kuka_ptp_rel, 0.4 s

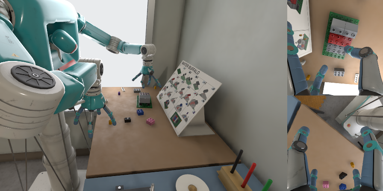R joints 49 54 -74 135 59 -87 -1, 273 -201 111, 0 1 -100, 0 100 1, 126, tips 0 -73 123, 72 0 123, 0 72 123, -72 0 123. L joints 50 35 -48 85 58 -95 105, 497 212 115, 1 1 -100, -53 -85 -1, 53, tips 0 34 123, 96 0 108, 0 -33 124, -97 0 108. Torso joints 525. Base. Camera 410 -724 478, 7 90 -42, 100 -5 6

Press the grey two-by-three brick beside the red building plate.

L: PTP_REL {A1 -2.39, A2 -1.30, A3 4.22, A4 -2.00, A5 -2.74, A6 -1.06, A7 18.65}
L: GRIP(53.6)
